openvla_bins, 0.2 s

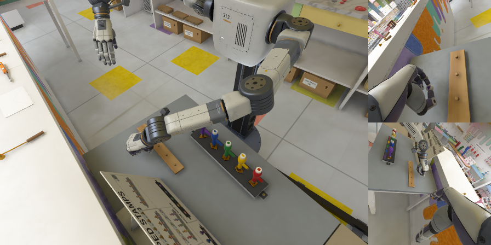R -300 -295 943, 5 63 77, 7 77 -64, 96, tips 15 -12 123, 21 106 124, 4 106 125, -13 107 122, -28 104 102. L -166 115 887, 5 64 77, 96 19 -22, 5, tips 18 -32 106, 18 -61 108, 7 -44 68, -9 -40 60, -21 -39 54. Base. Camera 1638, -5 -63 -77

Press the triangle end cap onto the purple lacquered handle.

128 128 128 128 128 128 255 128 128 128 128 128 128 128 128 128 128 128 128 128 128 128 133 104 102 128 128 128 0 128 128 128 128 128 128 128 128 127 128 127 128 128 127 126 128 128 128
